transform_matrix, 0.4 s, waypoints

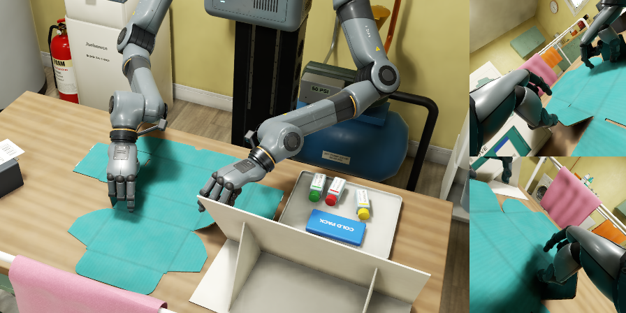R 690 -86 25, 18 6 -98, 92 33 19, 25, tips 16 17 124, 26 75 125, 6 44 75, -13 40 67. L 680 129 71, 44 -23 -87, -75 43 -49, 27, tips 15 -16 123, 26 -75 125, 6 -44 75, -13 -40 67. Base. Camera 1553 475 1001, -73 -25 -64, -35 93 3
right matrix: -0.337 0.923 0.185 0.690 0.941 0.331 0.061 -0.086 -0.005 0.195 -0.981 0.025; gripper: 0.025; thumb: 0.016 0.017 0.124; index: 0.026 0.075 0.125; middle: 0.006 0.044 0.075; ring: -0.013 0.040 0.067
left matrix: -0.491 -0.755 0.436 0.680 -0.871 0.432 -0.233 0.129 -0.012 -0.494 -0.869 0.071; gripper: 0.027; thumb: 0.015 -0.016 0.123; index: 0.026 -0.075 0.125; middle: 0.006 -0.044 0.075; ring: -0.013 -0.040 0.067
base: 0.000 0.000 0.000

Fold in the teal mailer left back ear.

right matrix: -0.333 0.924 0.189 0.691 0.943 0.326 0.067 -0.086 0.000 0.201 -0.980 0.013; gripper: 0.024; thumb: 0.020 0.018 0.124; middle: 0.006 0.043 0.075
left matrix: -0.490 -0.756 0.434 0.682 -0.872 0.426 -0.242 0.145 -0.002 -0.497 -0.868 0.063; gripper: 0.022; thumb: 0.023 -0.022 0.123
base: 0.000 0.000 -0.002
